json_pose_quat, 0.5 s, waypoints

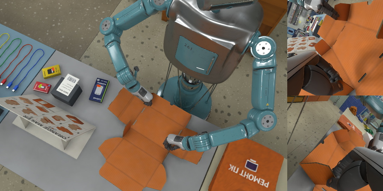R 389 -113 909, 2 1 -100, 4 100 1, 0, tips 16 39 124, 21 50 125, 6 51 124. L 529 124 908, 31 1 -95, -4 100 -1, 0, tips 15 -40 123, 21 -51 124, 5 -52 125. Base. Camera 800 155 2170, -32 -22 -92, -54 84 -1
{"right": {"position": [0.389, -0.113, 0.909], "rotation": [0.009, 0.019, 1.000, 0.005], "gripper": 0.000, "thumb": [0.016, 0.039, 0.124], "index": [0.021, 0.050, 0.125], "middle": [0.006, 0.051, 0.124]}, "left": {"position": [0.529, 0.124, 0.908], "rotation": [0.159, -0.020, 0.987, 0.000], "gripper": 0.000, "thumb": [0.015, -0.040, 0.123], "index": [0.021, -0.051, 0.124], "middle": [0.005, -0.052, 0.125]}, "base": [0.000, 0.000, 0.000]}

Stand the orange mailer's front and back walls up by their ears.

{"right": {"position": [0.426, -0.114, 0.881], "rotation": [-0.001, 0.020, 1.000, -0.002], "thumb": [0.020, 0.072, 0.107], "index": [0.019, 0.026, 0.113], "middle": [0.005, 0.041, 0.119]}, "left": {"position": [0.491, 0.126, 0.878], "rotation": [0.156, -0.018, 0.988, 0.003], "thumb": [0.020, -0.072, 0.107], "index": [0.019, -0.032, 0.114], "middle": [0.005, -0.041, 0.119]}}
